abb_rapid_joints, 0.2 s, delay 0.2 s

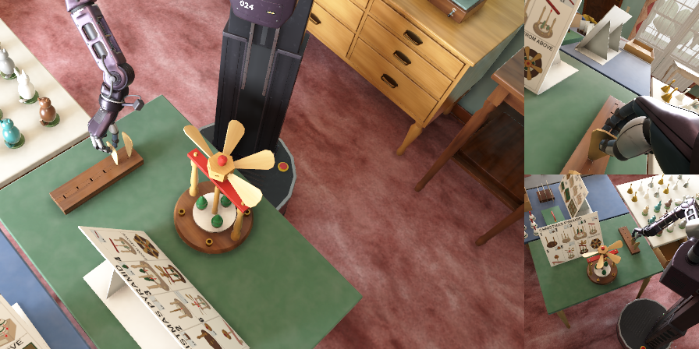R joints 67 65 -115 108 11 -46 126, 444 -280 120, 10 25 -96, 86 -50 -5, 6, tips 13 30 105, 20 49 105, 5 48 105, -8 33 55, -18 33 50. Torso joints 811. Base. Camera 1077 161 1284, -51 -2 -86, -28 95 14
MoveAbsJ [66.6,64.7,-115.3,107.6,10.7,-45.9,126.1], vmax, fine, tool0;
g_MoveTo 6.1;
Set_thumb [12.7,30.0,104.7];
Set_index [20.2,49.2,105.2];
Set_middle [5.5,48.4,105.4];
Set_ring [-8.1,33.4,55.2];
Set_little [-17.6,32.8,49.8];
Set_torso [811.1];
Set_base [0.0,0.0,0.0];

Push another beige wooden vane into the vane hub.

g_MoveTo 0.2;
Set_thumb [12.7,35.2,104.0];
Set_index [19.4,45.4,105.5];
Set_middle [5.6,44.8,104.8];
Set_little [-17.8,33.3,49.3];
Set_base [0.0,-0.1,0.0];
